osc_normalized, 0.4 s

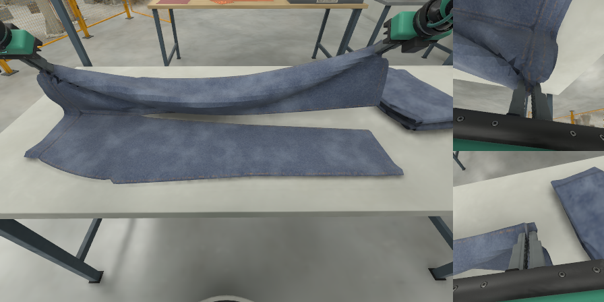R 708 -412 1038, 74 1 -68, 1 -100 -1, 4. L 709 513 986, 58 0 -81, -1 100 0, 10. Base. Head 0 46. Camera 135 0 1240, 69 0 -72, 0 -100 0

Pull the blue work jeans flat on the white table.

[-0.115, -0.014, -0.097, 0.000, -0.141, 0.003, 0.96, -0.094, 0.008, -0.012, -0.001, -0.093, -0.002, 0.90, 0.000, 0.000, 0.000, 0.000, 0.000]
